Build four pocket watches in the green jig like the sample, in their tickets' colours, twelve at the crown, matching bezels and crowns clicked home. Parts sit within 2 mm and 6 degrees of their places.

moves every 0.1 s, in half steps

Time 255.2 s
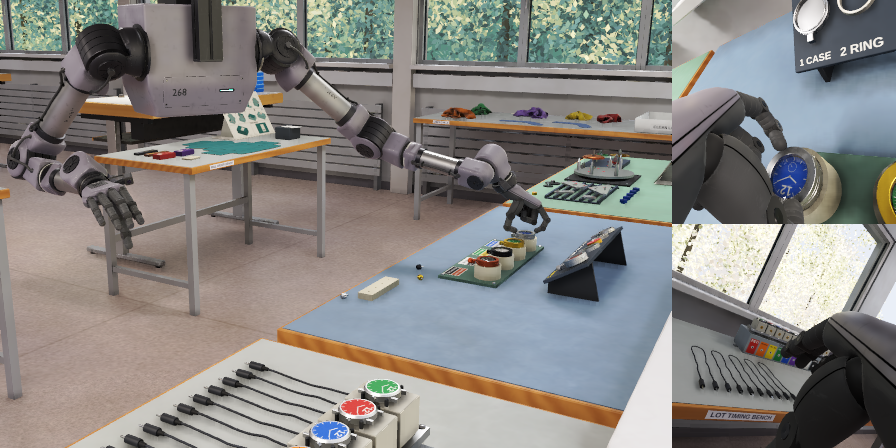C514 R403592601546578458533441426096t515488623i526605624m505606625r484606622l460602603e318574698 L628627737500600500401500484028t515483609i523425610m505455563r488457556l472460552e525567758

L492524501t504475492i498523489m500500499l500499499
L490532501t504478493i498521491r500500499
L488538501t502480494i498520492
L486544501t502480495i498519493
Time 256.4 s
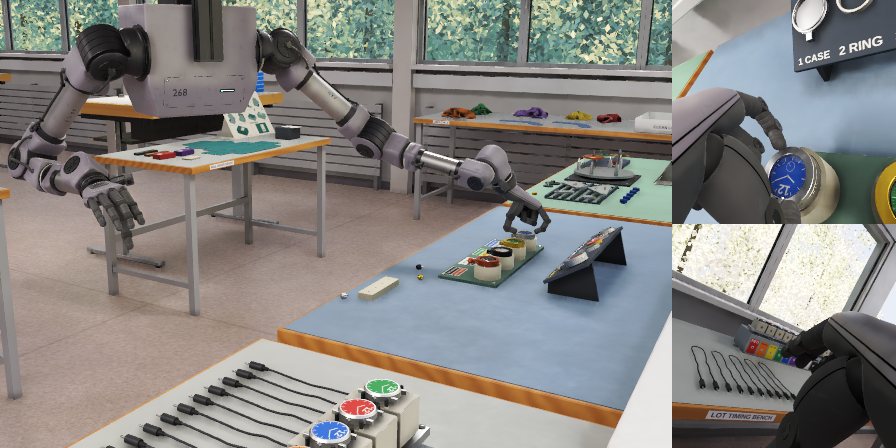C514 R403592601546578458533441426096t515488623i526605624m505606625r484606622l460602603e318574698 L628628737500600500401500484028t513483608i524425609m505455563r488457556l472460551e525567758

L504500500500500500500t504473492i498525489
L506496501t504475492i498523490
L506496501500498498500t504477493i498521491
L506494501t504479493i499519492
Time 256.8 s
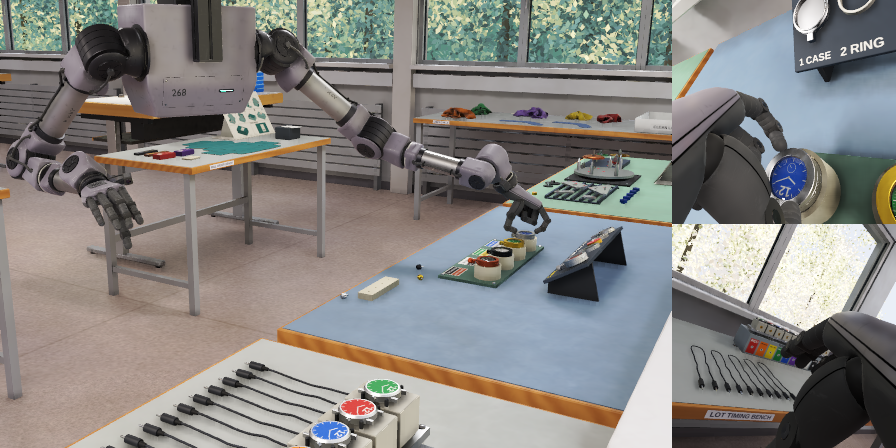C514 R402592601546578458533441426096t515488623i526605624m505606625r484606622l460602603e317574698 L628627737499600500401499483028t513484610i523426610m505455563r488457556l472460551e526566757

L504492500500498498500t504477492i498521490
L500494500t505471489i498525487
L498496500500498498500t505473490i498524488
Lt505478492i499521490
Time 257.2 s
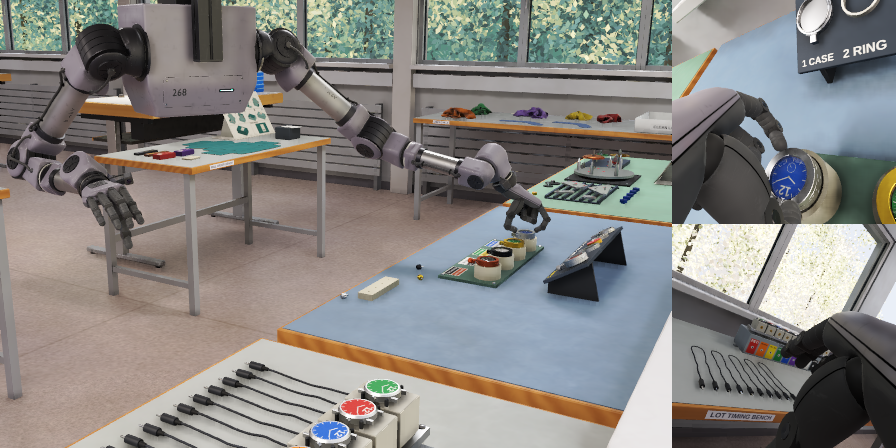C514 R403592601546578458533441426096t515488623i526605624m505606625r484606622l460602603e317574698 L628627737500600500402500482028t512483610i523425610m505455563r488457556l472460551e526567758

L498500500t505481493i499518492
L500500500t504484494i499516493
Lt503486495i499514494
Lt503487496i499513495
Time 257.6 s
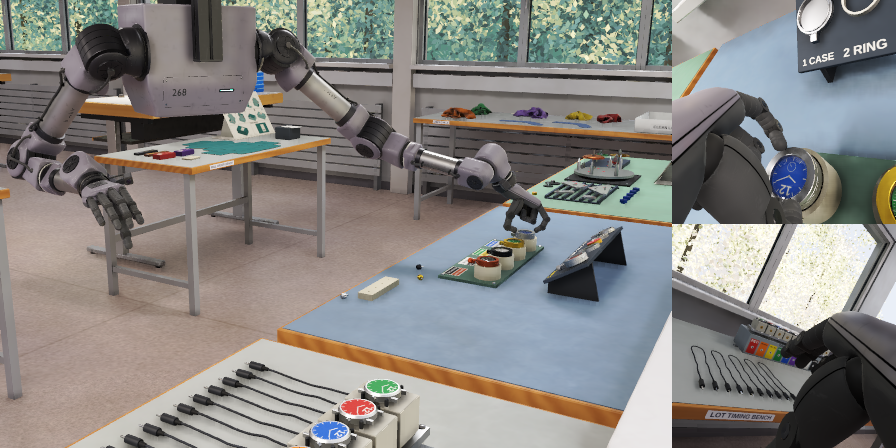C514 R403592601546578458533441426096t515488623i526605624m505606625r484606622l460602603e318574698 L627627737500600500402500482028t514483609i523425610m505455563r488457556l472460551e525567758

hold
hold
L500500500
L502502500
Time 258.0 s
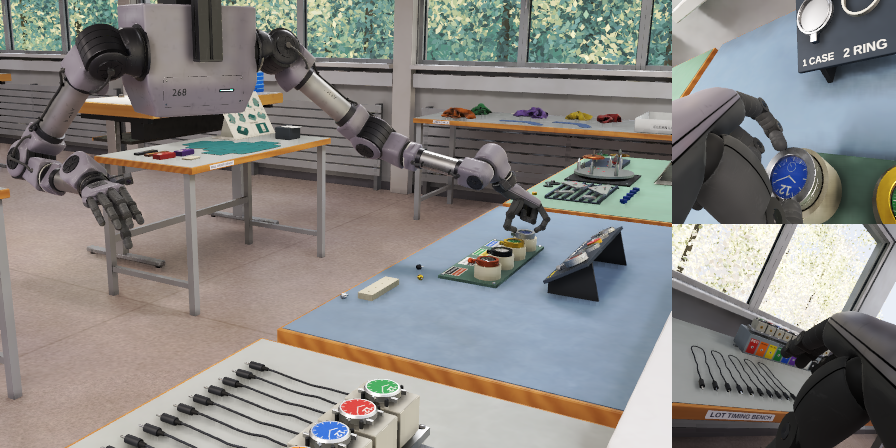C514 R403592601546578458533441426096t515488623i526605624m505606625r484606622l460602603e318574698 L627627737500600500402500482028t514484609i523425610m505455563r488457556l472460551e525567758

L502504500
L500506500
L500506500
Lt501485496i499514494
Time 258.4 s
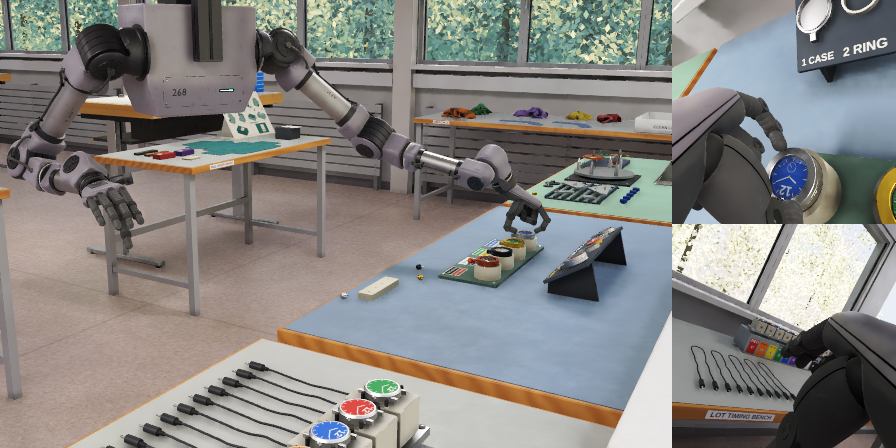C514 R403592601546578458533441426096t515488623i526605624m505606625r484606622l460602603e318574698 L628627737501600500402501482029t514484609i523425609m505455563r488457556l472460551e525567757

hold
Lt502477493i498520491
Lt502478494i498519492
Lt501492499i499507498
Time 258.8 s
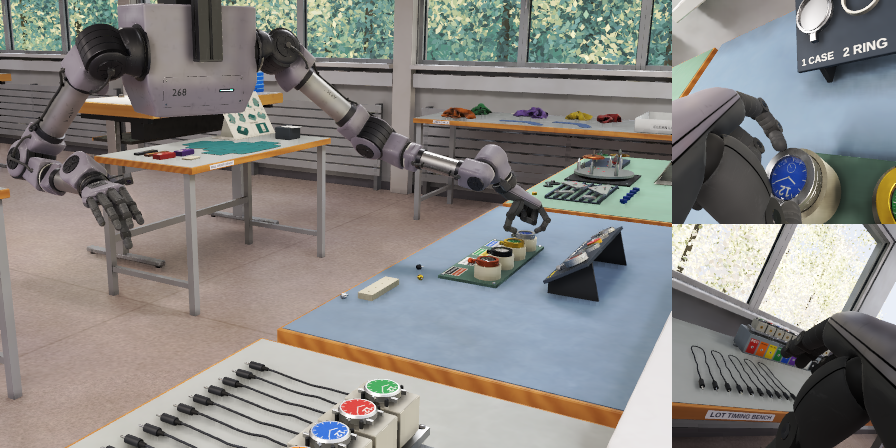C514 R403592601546578458533441426096t515488623i526605624m505606625r484606622l460602603e318574698 L628627737501600500402501481029t513484609i523426609m505455563r488457556l472460551e525567757

L498502502t501500500i500499500
Lt501501501
Lt501502502i500498500
L500502500
Lt500503504i500496503
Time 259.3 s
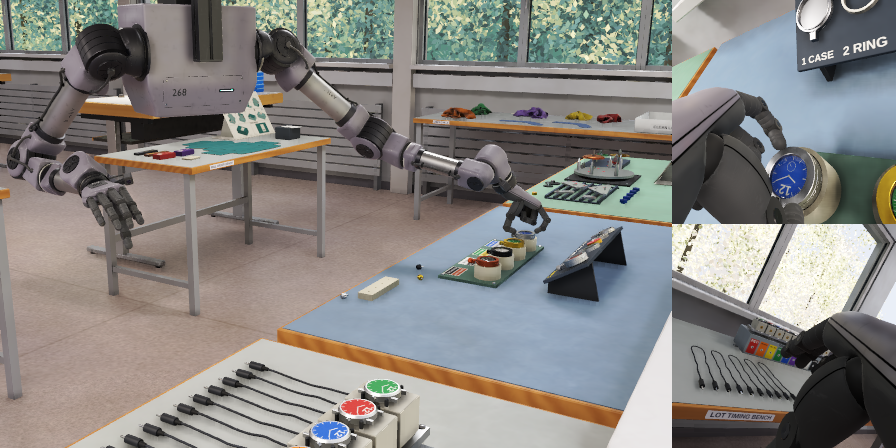C514 R403592601546578458533441426096t515488623i526605624m505606625r484606622l460602603e318574698 L628627737500600500402500482031t514486611i524424609m505455563r488457556l472460551e525567757

Lt500503505
hold
Lt501501501i500498503m500501504r500501504l500501503
Lt501500499m500502507r500501505l501502505
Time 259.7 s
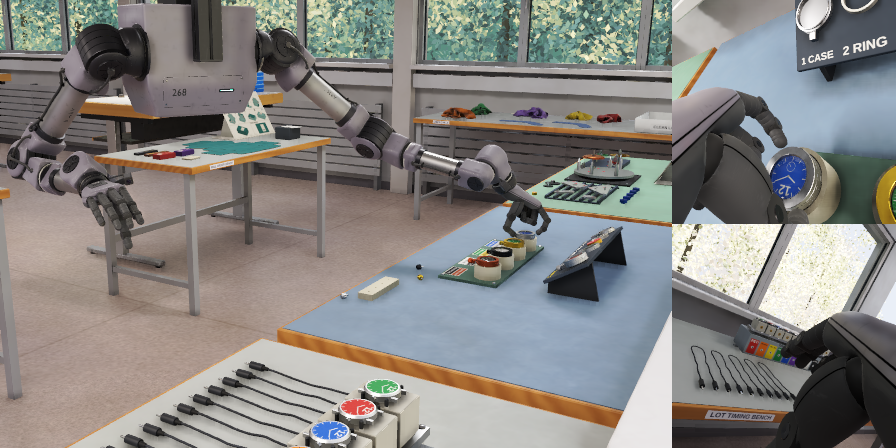C514 R403592601546578458533441426096t515488623i526605624m505606625r484606622l460602603e318574698 L628628737500600500402500482036t514489615i524419614m505456565r488458558l472460553e525567757

Lt501500498m500502507r500501505l501502506
Lm500500506r500501505
Lm500499504r500501505l500501503
Lm500499503r500501504
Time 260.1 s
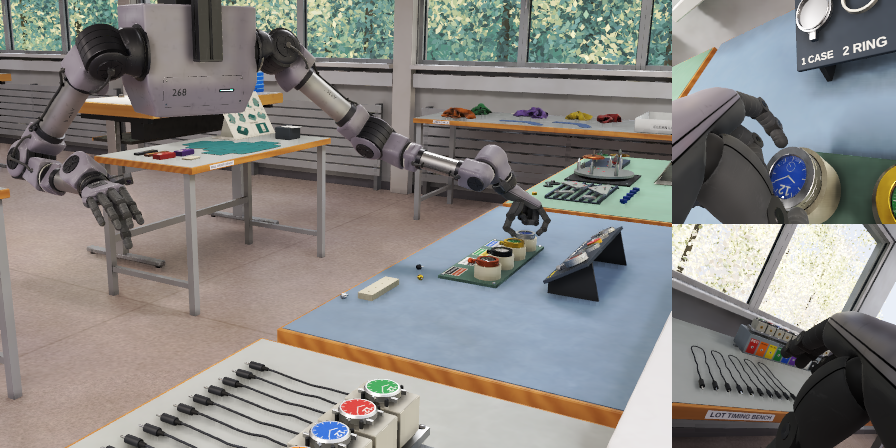C514 R403592601546578458533441426096t515488623i526605624m505606625r484606622l460602603e318574698 L628628737500600500402500482036t515489614i524419615m505457573r489459565l473462558e525567757

hold
Lm500500501l500500501
L500498500t501498498i500502498
L500496500t501495495i500505495
L500494500t500492495i499508495
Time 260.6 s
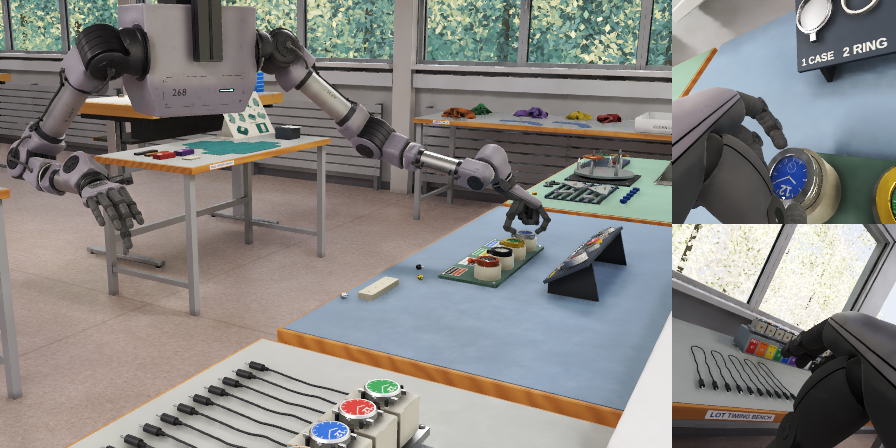C514 R403592601546578458533441426096t515488623i526605624m505606625r484606622l460602603e318574698 L628627737500600500402500482032t516486611i524422612m505457574r489460566l473463559e525567757

L500492500t500490497i499509497
L500490500t500493500
L500488500t501495499i500503499
L498490498500502500500t501494498i500504498m500500497r500500497l500500498
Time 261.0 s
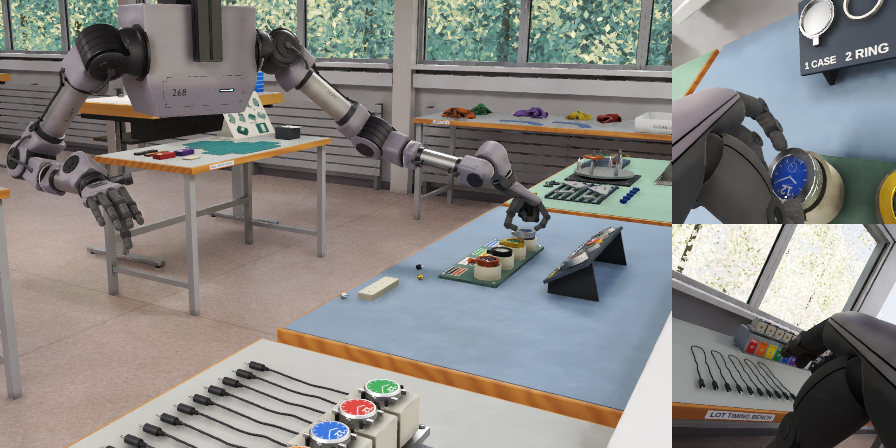C514 R403592601546578458533441426096t515488623i526605624m505606625r484606622l460602603e318574698 L627625737501600500402501482027t515483610i524424611m505457574r489460566l473463559e526566759

L485496490500508502500
L468498481500514502500m500500497r500500497l500500497
L443500470500524500500i500503499m500500497r500500497
L420502456500534500500t500498500m500500497r500500497l500500498
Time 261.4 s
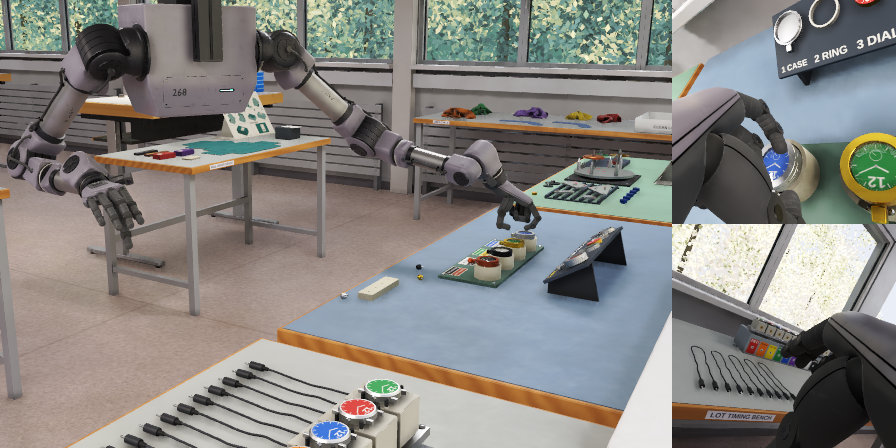C514 R403592601546578458533441426096t515488623i526605624m505606625r484606622l460602603e318574698 L618624732501600501400501496019t516477608i523429609m505457569r489460561l473463556e522567767

L425504461500532500500t500501501i500502501m500500504r500500504l500500503
L460502478t500498501i500504501
L491498493498504502500t500497500i500504501
L502498498i500504500
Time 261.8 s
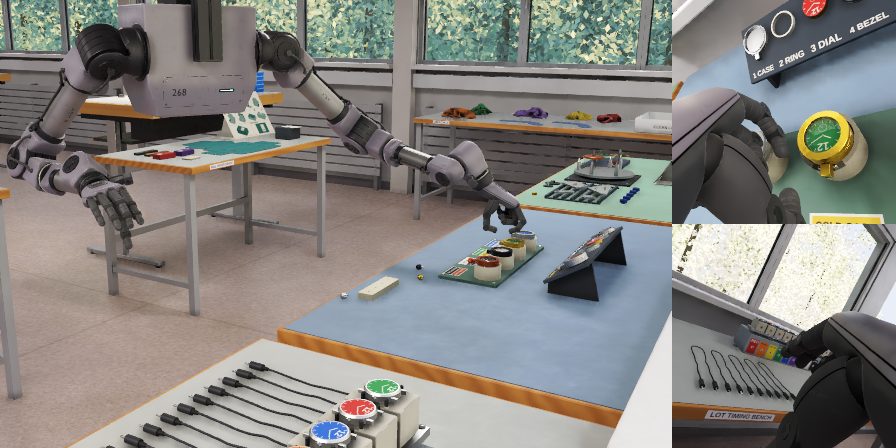C514 R403592601546578458533441426096t515488623i526605624m505606625r484606622l460602603e318574698 L610625727500600500400500507016t516475609i523433610m505457574r489460566l473463559e518567775

Lt500497500
Lt500501500
Lt500502500
L500496500t500499500
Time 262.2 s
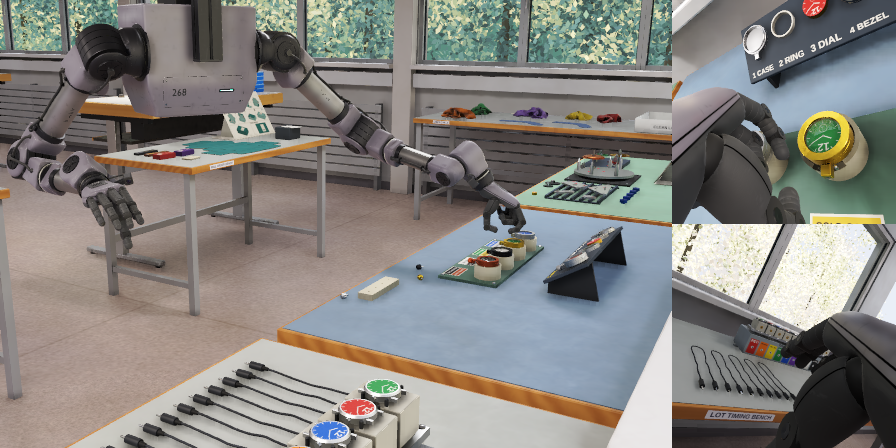C514 R403592601546578458533441426096t515488623i526605624m505606625r484606622l460602603e318574698 L611625727500600500400500507014t516475608i523435610m505457574r489460566l473463559e518567775

L500492500t500499499i500502499
L500490500t499500500i500501500
L498492500t499499500i500499500
L488496495500504500500i500499501
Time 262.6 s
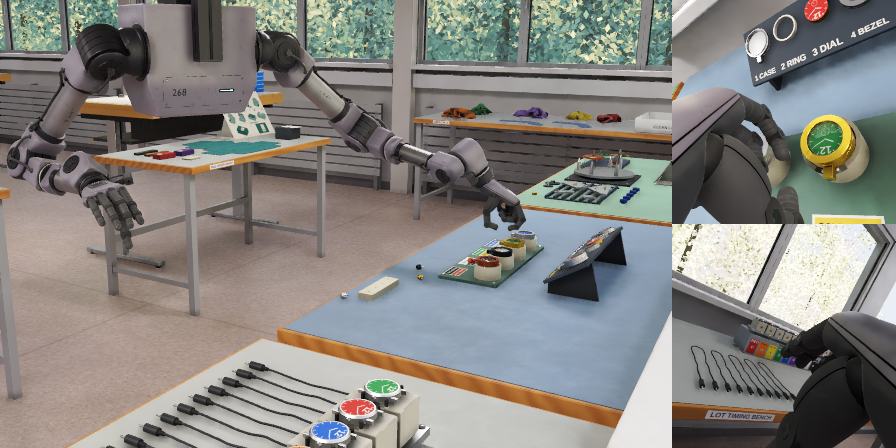C514 R403592601546578458533441426096t515488623i526605624m505606625r484606622l460602603e318574698 L610623727500600500400500507013t515474608i522436609m505457574r489460566l473463559e519566776

L475498488500512500500
L454500475500520500500
L435500464500528500500
L418502454500536502500
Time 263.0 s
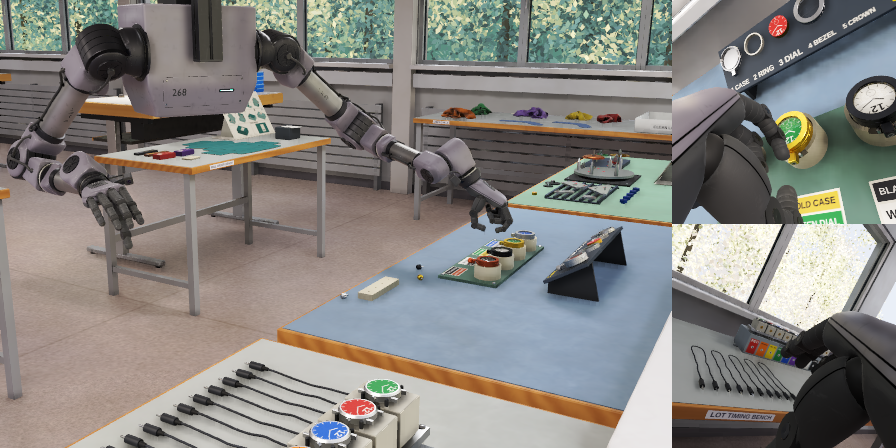C514 R403592601546578458533441426096t515488623i526605624m505606625r484606622l460602603e318574698 L599623721500600500403500524012t515473608i523435610m505457574r489460566l473463559e516565782

L405500445500542502500
L401500444500544500500
L399500444500544502500
L399502444500544502500
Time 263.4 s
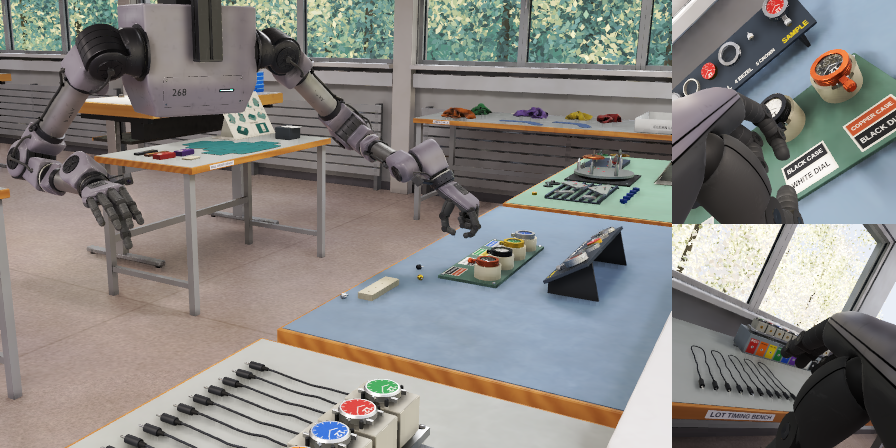C514 R403592601546578458533441426096t515488623i526605624m505606625r484606622l460602603e318574698 L580623710500600501414500551012t515473608i523435610m505457574r489460566l473463559e510565788

L401500444498544502500
L410504449498538502500
L424510456500534502500
L445516469500524502500
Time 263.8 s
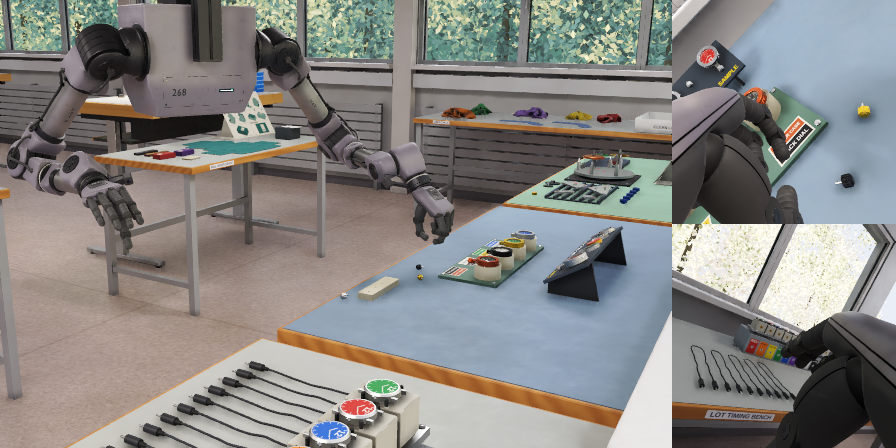C514 R402592601546578458533441426096t515488623i526605624m505606625r484606622l460602603e318574698 L561624699500600501432500573012t515473608i523435610m505457574r489460566l473463559e501573787

L464516478500516500500
L483512490500508500500
hold
hold
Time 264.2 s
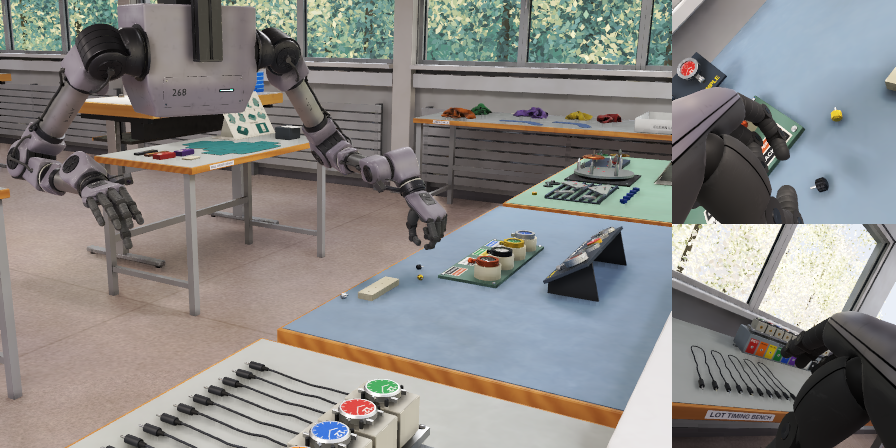C514 R403592601546578458533441426096t515488623i526605624m505606625r484606622l460602603e318574698 L555626696500600500438500578012t515473608i523435610m505457574r489460566l473463559e496577784

L502500500
hold
hold
L500500498
hold
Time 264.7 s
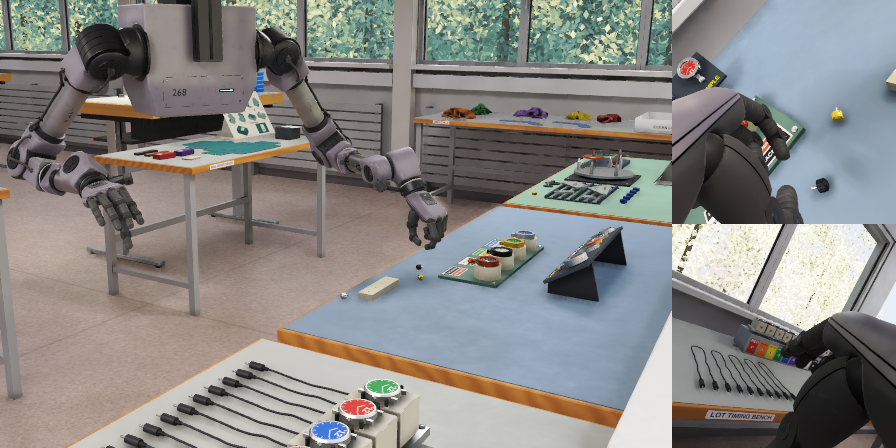C514 R403592601546578458533441426096t515488623i526605624m505606625r484606622l460602603e318574698 L556626696500600500438500578012t515473608i523435610m505457574r489460566l473463559e496577784

hold
hold
L496522498500496500500
L492544495498492500500
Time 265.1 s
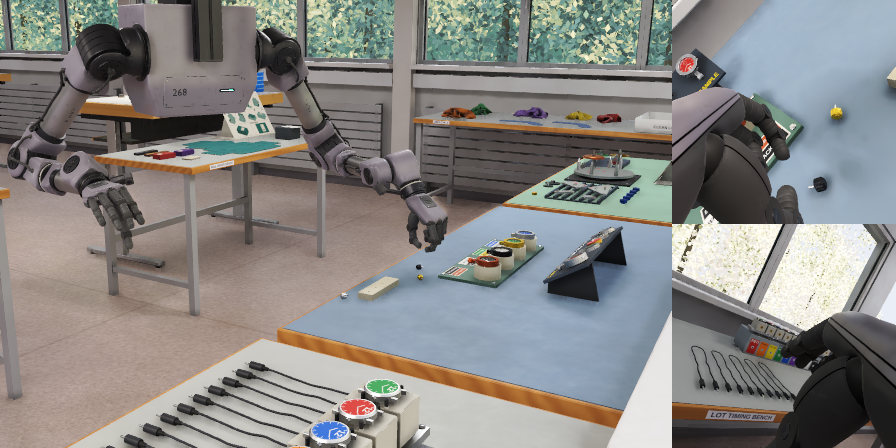C514 R403592601546578458533441426096t515488623i526605624m505606625r484606622l460602603e318574698 L555629696500600500436500577012t515473608i523435610m505457574r489460566l473463559e495579783

L487552493498490500500
L489548493500492500500
L494536495
L498524500500498500500
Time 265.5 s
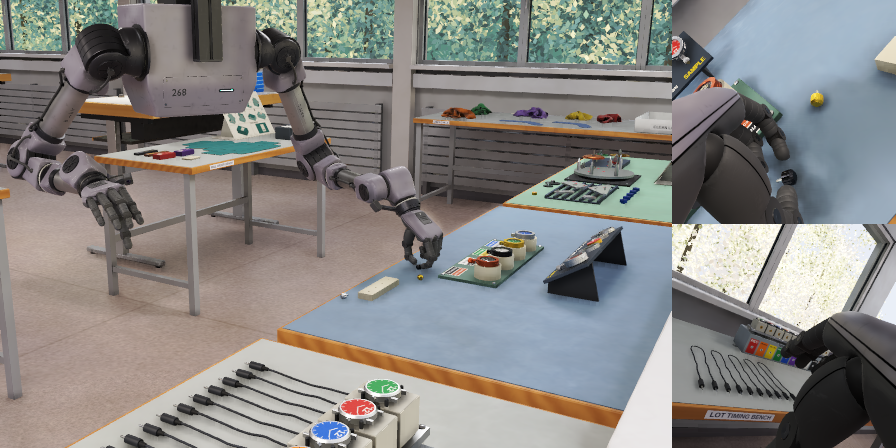C514 R403592601546578458533441426096t515488623i526605624m505606625r484606622l460602603e318574698 L553638694500600500433500574012t515473608i523435610m505457574r489460566l473463559e487585776

L500514502
L500508500
hold
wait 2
Lt501497500i500504500
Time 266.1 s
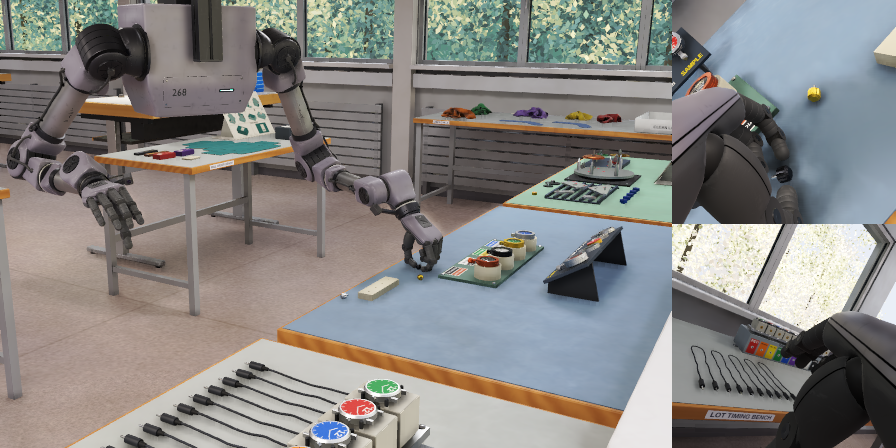C514 R403592601546578458533441426096t515488623i526605624m505606625r484606622l460602603e318574698 L553640694500600500433500574012t515473608i523435610m505457574r489460566l473463559e486586776

Lt501495500i500505500
Li499505500
Lt500497500i500505500
Lt500498500i500505500
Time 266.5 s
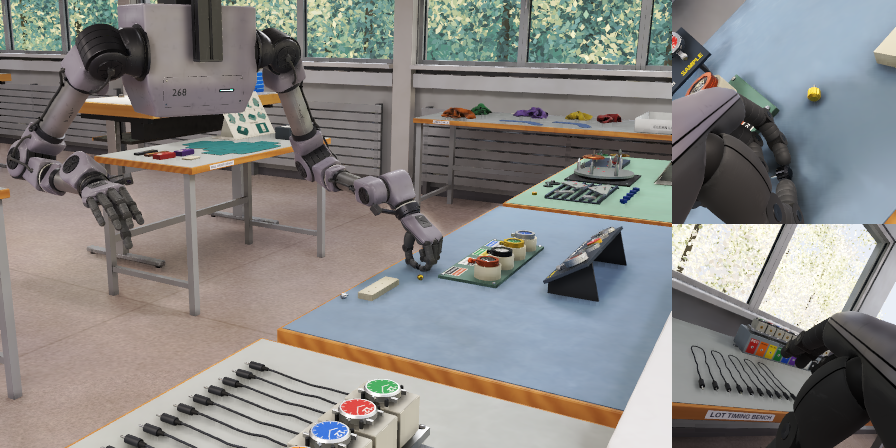C514 R403592601546578458533441426096t515488623i526605624m505606625r484606622l460602603e318574698 L553640694500600500432500574004t516468608i522441610m505457574r489460566l473463559e486586776

Lt500498500i500505500
Lt500501500i500501499
Lt500498498i500503497m500500499r500500499l500500499
Lt501495497i500505496m500500497r500500497l500500497
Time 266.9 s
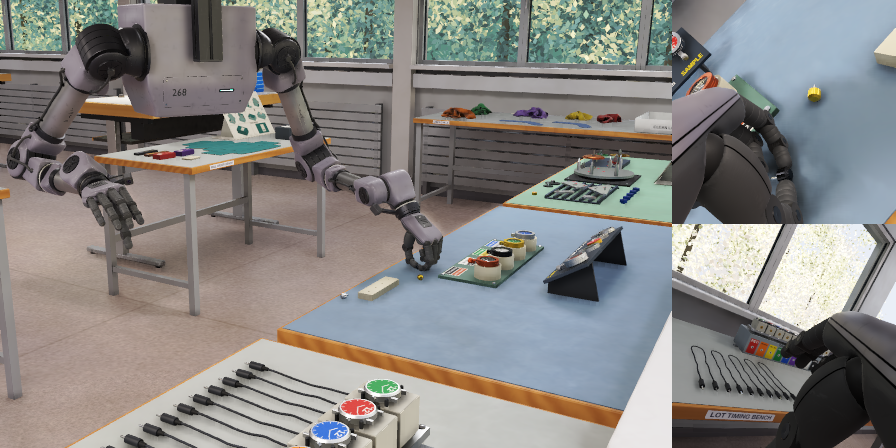C514 R403592601546578458533441426096t515488623i526605624m505606625r484606622l460602603e318574698 L553640694500600500432500574003t516468609i522444610m505457574r489460566l473463559e486586776

Lt501494497
Lt501493498i500506498m500500497r500500497l500500498
Lm500500497r500500497l500500498
Lm500500497l500500498
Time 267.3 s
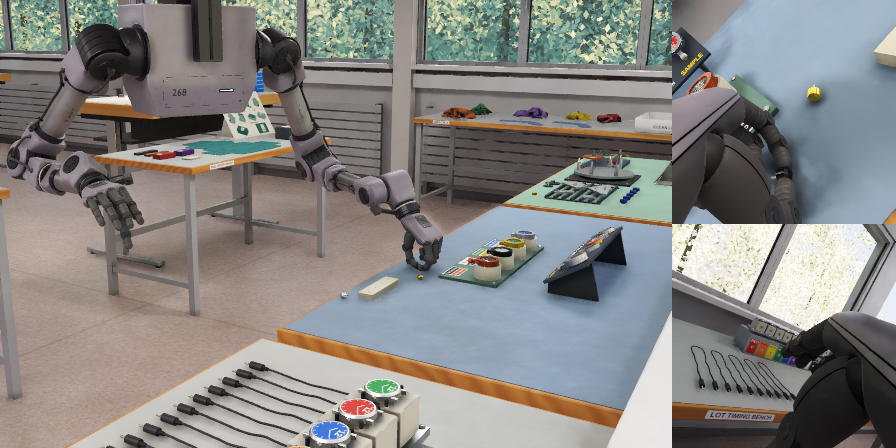C514 R403592601546578458533441426096t515488623i526605624m505606625r484606622l460602603e318574698 L553640695500600500432500574001t515467608i522445609m505456570r489460562l473462556e486586776

Lm500500497r500500497l500500498
hold
L500498500t501495498m500500497r500499497l500499498
L500492500i500505498m500500497
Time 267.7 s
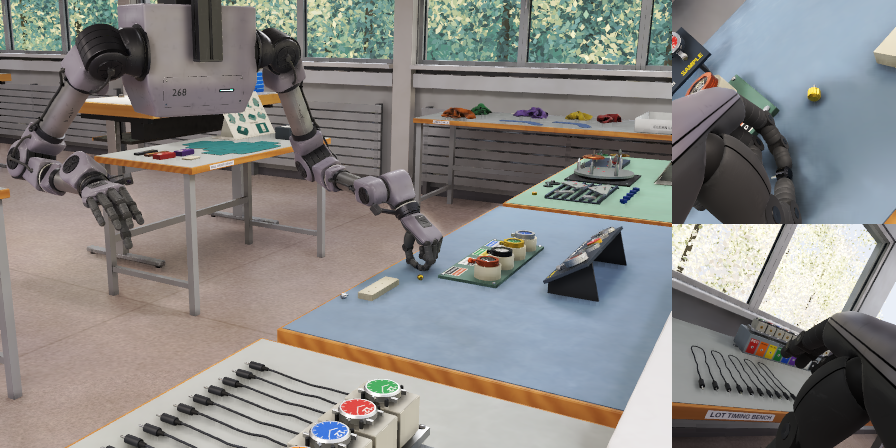C514 R403592601546578458533441426096t515488623i526605624m505606625r484606622l460602603e318574698 L553640695500600500432500574001t515467608i522445609m505456567r489460559l473462554e486586776

L500486500t501496498i500504498l500499498
L500478500m500499498r500499499l500499499
L508466501500504500500t501497499m500499500l500499499
L520452500500510500500r500499500l500499500
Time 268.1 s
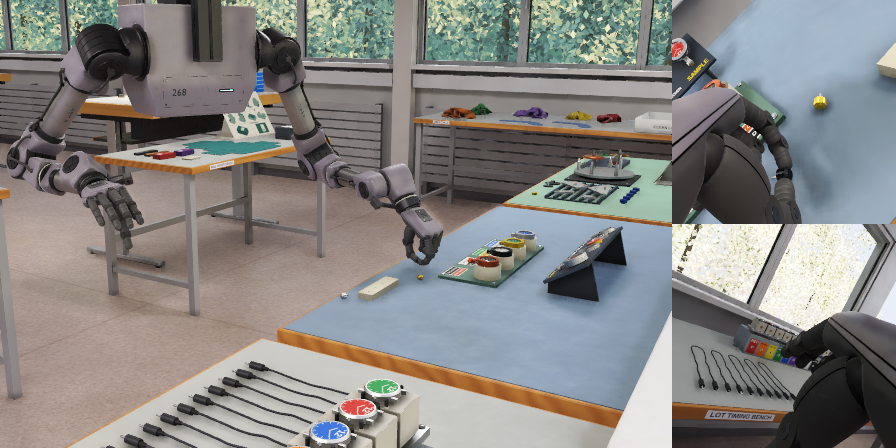C514 R402592601546578458533441426096t515488623i526605624m505606625r484606622l460602603e318574698 L554635695500600500433500574002t515467608i522445610m505456564r488458557l472461552e488584778

L542442500500522500500r500500501
L564446500500536500500m500500501l500500501
L586460502502548500500i500503499r500500501
L604478504502556500500
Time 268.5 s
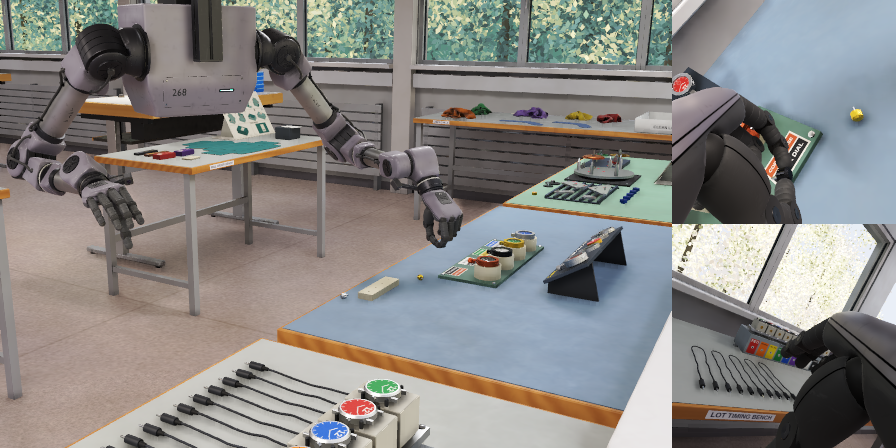C514 R403592601546578458533441426096t515488623i526605624m505606625r484606622l460602603e318574698 L567625695500600501454499589002t515467608i522445610m505455565r488458558l472460552e508571782

L612488503500562502500m500500501r500500501
L614494503498562502500l500500501
L600496500498556500500
L582500500500548498500
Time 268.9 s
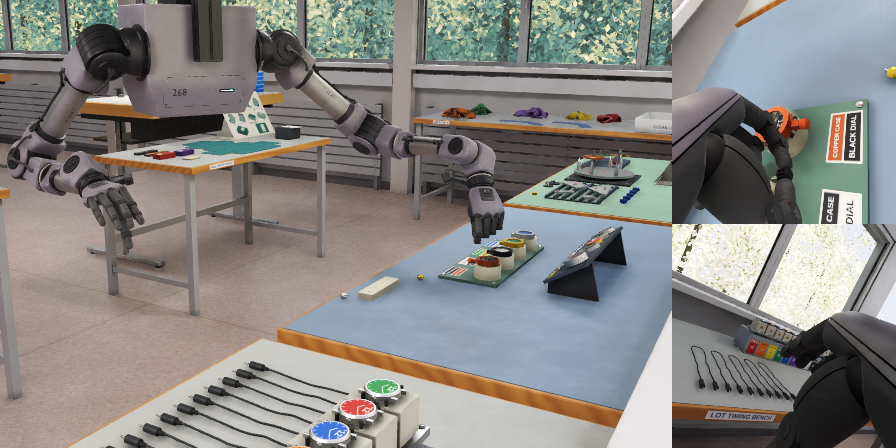C514 R403592601546578458533441426096t515488623i526605624m505606625r484606622l460602603e318574698 L591623696500600500496500600002t515467608i522444610m505455566r488458558l472461553e525566763

L566500500500540498500
L546500500500528500500
L526500501502518500500
hold
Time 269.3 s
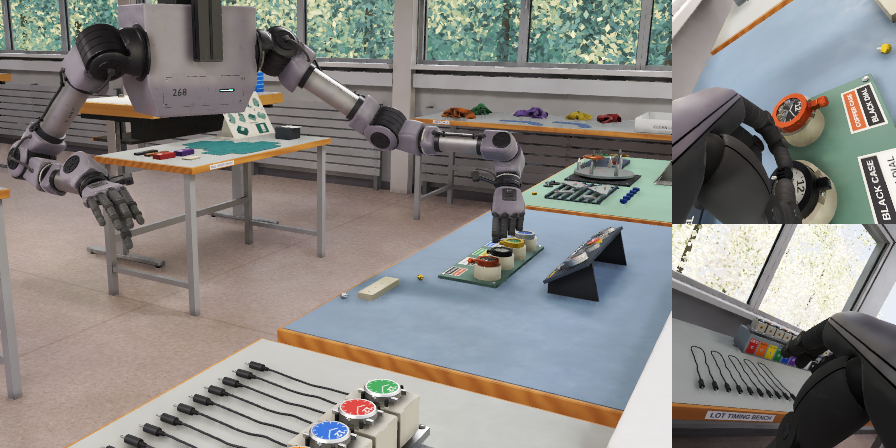C514 R403592601546578458533441427096t515488623i526605624m505606625r484606622l460602603e318574698 L601622696499600499519501598002t515467608i522444610m505455566r488458558l472460553e534558741

hold
hold
hold
L498500502
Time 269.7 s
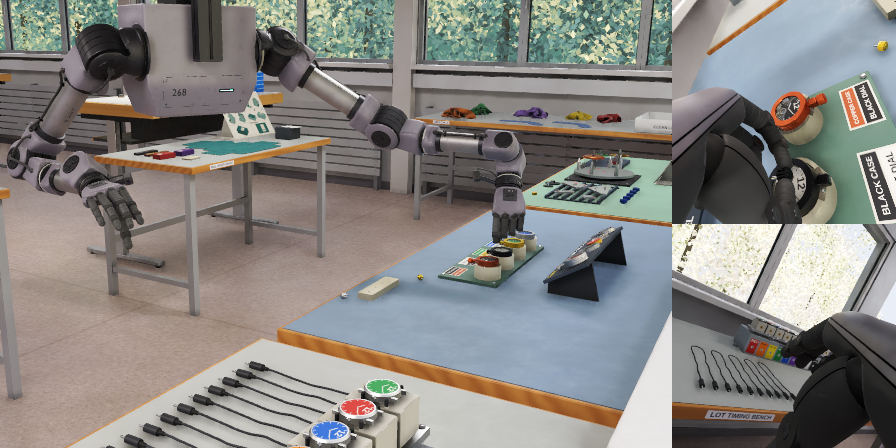C514 R403592601546578458533441426096t515488623i526605624m505606625r484606622l460602603e318574698 L602623696500600500520500598002t515467608i522444610m505455566r488458558l472460553e534558741

L489502507
L479502514
L470502519
L466512521
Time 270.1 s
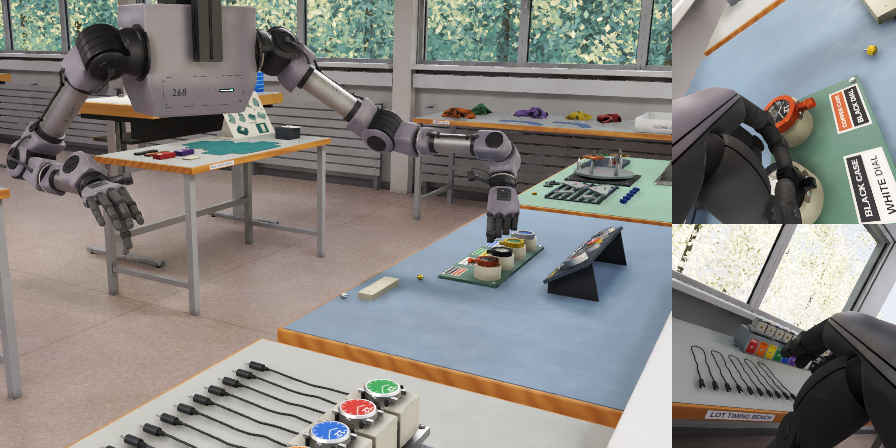C514 R403592601546578458533441426096t515488623i526605624m505606625r484606622l460602603e317574698 L597623698500600501520499598002t515467608i522444610m505455566r488458558l472460553e531561750

L466524519498500500500
L473528513
L485526509
L496522504
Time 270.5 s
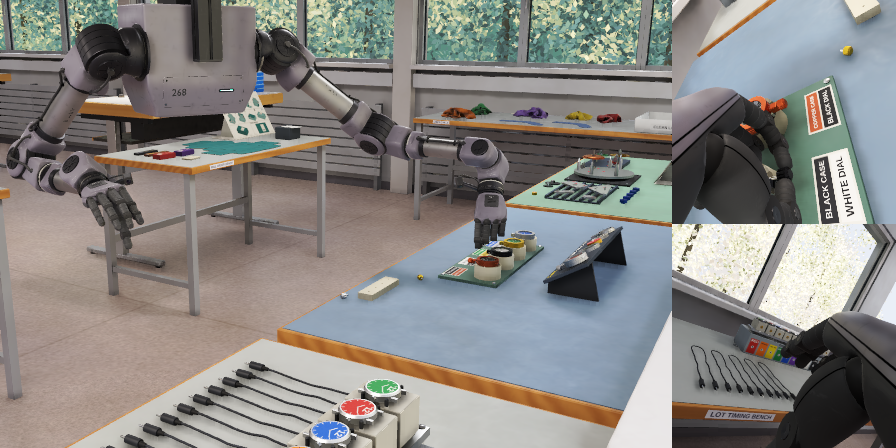C514 R402592601546578458533441426096t515488623i526605624m505606625r484606622l460602603e317574698 L592628701500600500520500598002t515467608i522444610m505455566r488458558l472460553e528564757

L498518502
L500512500
L500506500
hold
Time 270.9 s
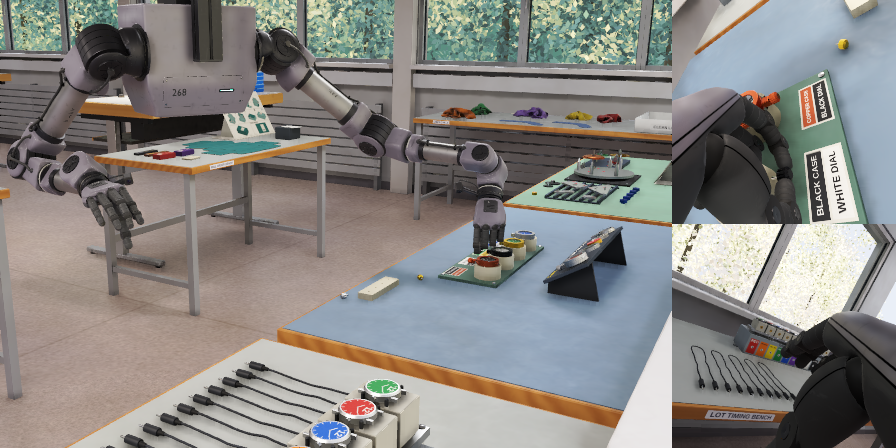C514 R403592601546578458533441426096t515488623i526605624m505606625r484606622l460602603e318574698 L592631702500600500520500598002t515467608i522444610m505455566r488458558l472460553e527565756

hold
L504500498
L509500495
L509500495
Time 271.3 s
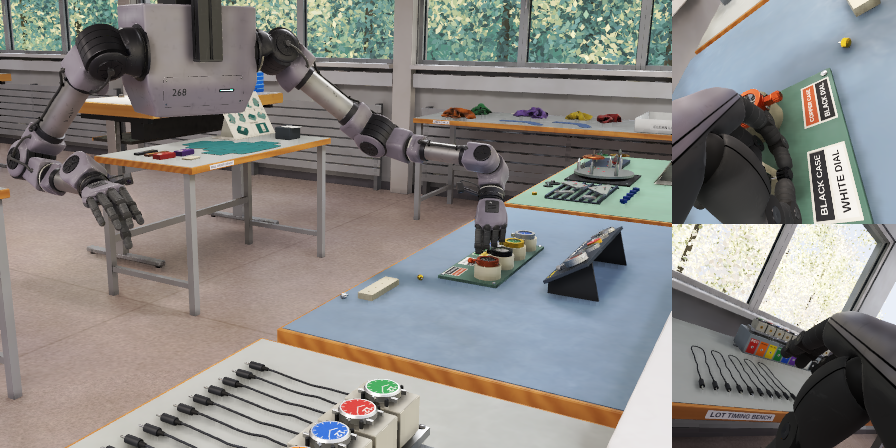C514 R403592601546578458533441426096t515488623i526605624m505606625r484606622l460602603e318574698 L592631701500600500520500598002t515467608i522444610m505455566r488458558l472460553e528565754

L506500497
L504498500
L502496500
hold
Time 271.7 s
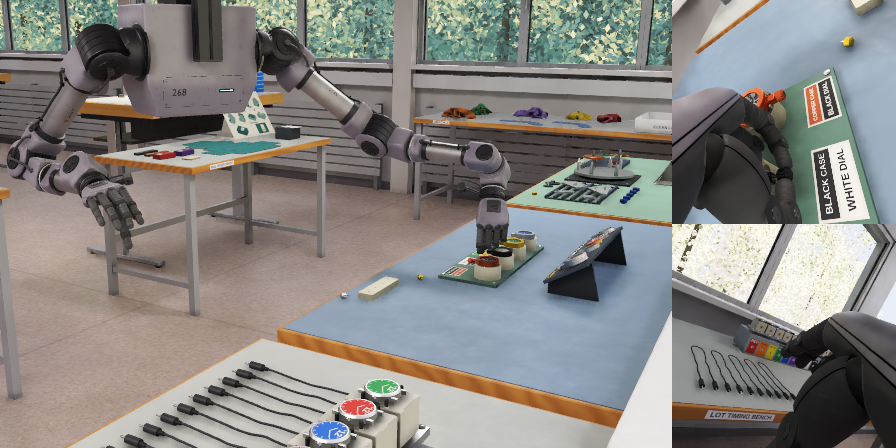C514 R403592601546578458533441426096t515488623i526605624m505606625r484606622l460602603e318574698 L593631701500600500520500598002t515467608i522444610m505455566r488458558l472460553e528564753

L500500498
L500504498
L500506496
L502502498
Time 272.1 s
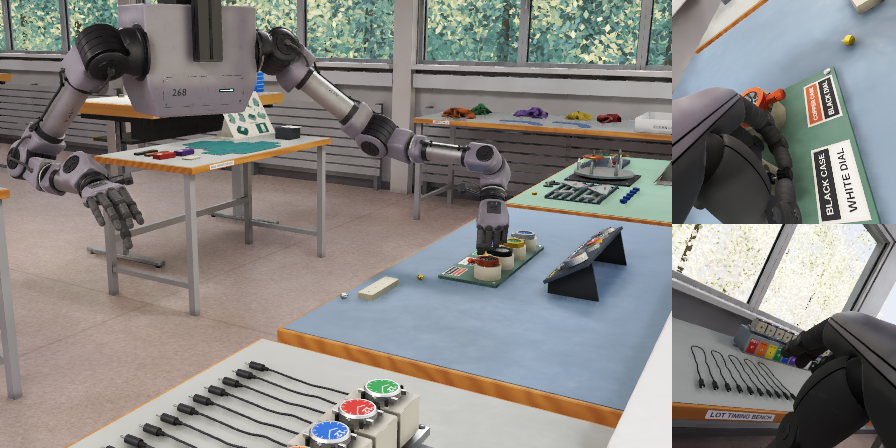C514 R403592601546578458533441426096t515488623i526605624m505606625r484606622l460602603e318574698 L593632700500600500520500598002t515467608i522445610m505455566r488458558l472460553e528565752

L504498498
hold
hold
L500500500
hold
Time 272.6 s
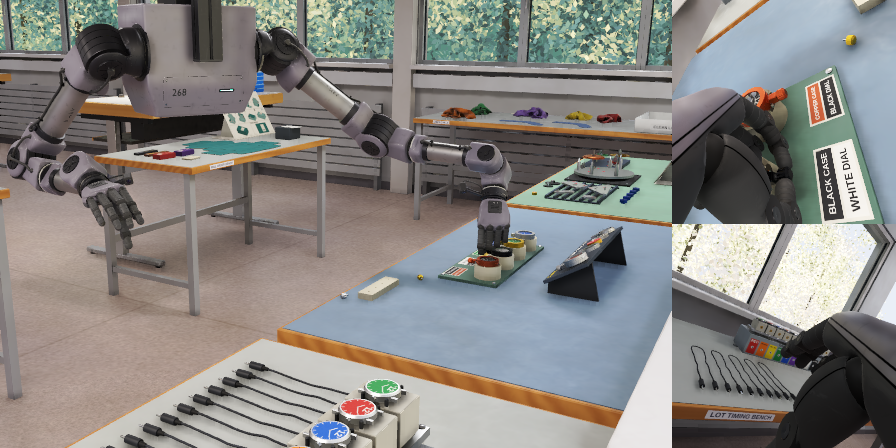C514 R403592601546578458533441426096t515488623i526605624m505606625r484606622l460602603e318574698 L594631700500600500520500598002t515467608i522445610m505455566r488458558l472460553e529564751

hold
L502500498
L504500498
hold
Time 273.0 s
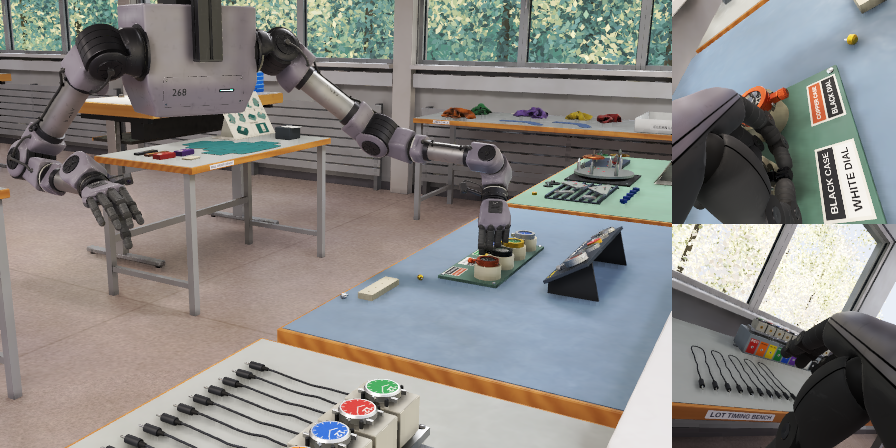C514 R403592601546578458533441426096t515488623i526605624m505606625r484606622l460602603e318574698 L594631700500600500520500598002t515467608i522445610m505455566r488458558l472460553e529564751

hold
L500500500
hold
Lt501497499
Lt500499500i500501500
Lt500501500i500499500
hold
Lt500501500i500499500
Lt500501500i500499500
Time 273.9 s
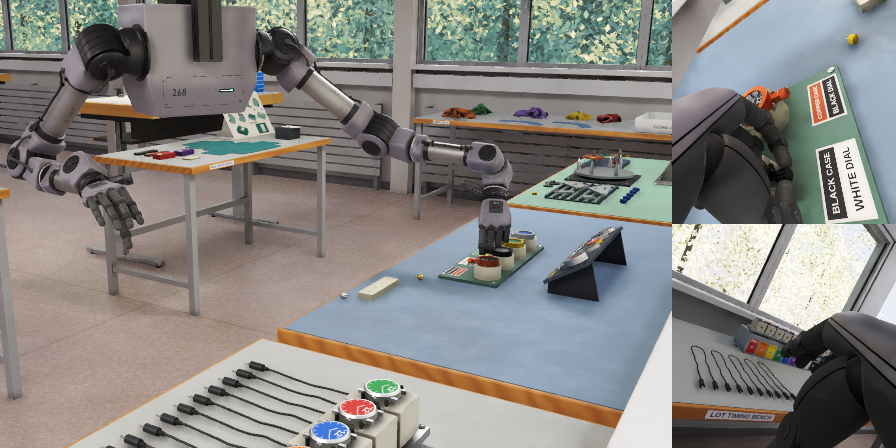C514 R403592601546578458533441426096t515488623i526605624m505606625r484606622l460602603e318574698 L594631700500600500520500598004t515468608i522443610m505455566r488458558l472460553e529564750

Lt500503500i500497500
Lt500505500i500493500m500501503r500501502l500501502
Lt500503500i500495499m500501505r500501505l500501504
Lt501500500m500500506r500501505l500501504
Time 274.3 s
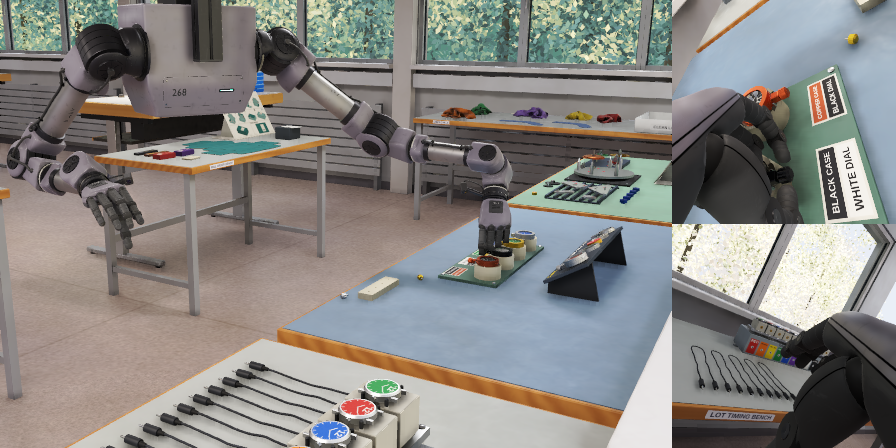C514 R403592601546578458533441426096t515488623i526605624m505606625r484606622l460602603e318574698 L594631700500600500520500598011t515472608i522437610m505456570r489459562l473461556e529564750

Lt500498500m500500505r500501504l500501503
L494500503t500498500r500501503l500501502
L485500509m500500502
L482500516l500500501
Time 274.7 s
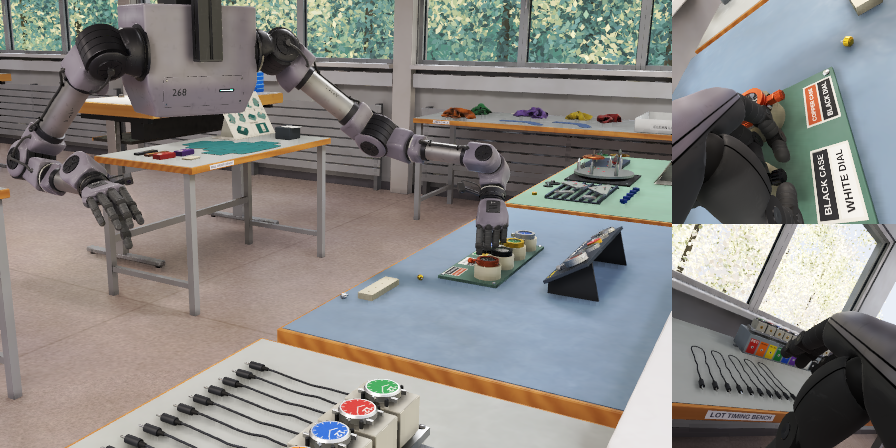C514 R403592601546578458533441426096t515488623i526605624m505606625r484606622l460602603e318574698 L592631701500600500520500598009t515470608i522437609m505456574r489460566l473463559e528565753

L484498523
L496498524
L508500521
L513500511
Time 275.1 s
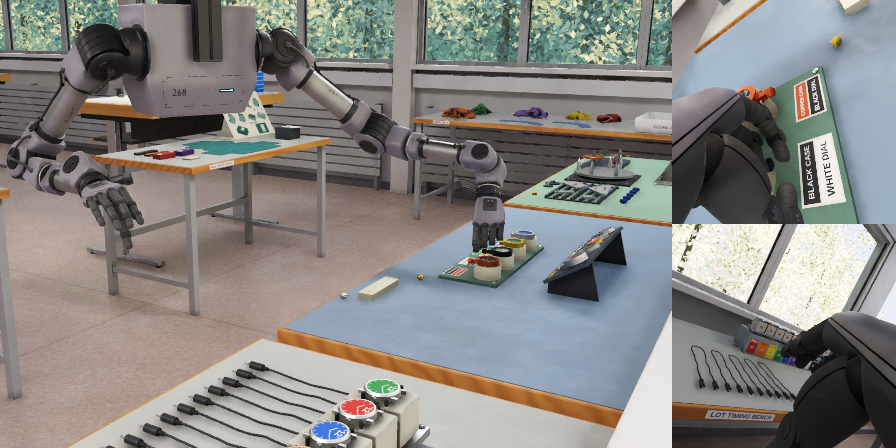C514 R403592601546578458533441426096t515488623i526605624m505606625r484606622l460602603e318574698 L592631706500600500520500598009t515470608i522437609m505456574r489460566l473462559e527564759

L512500503
L509500495
L509500493
L513500493
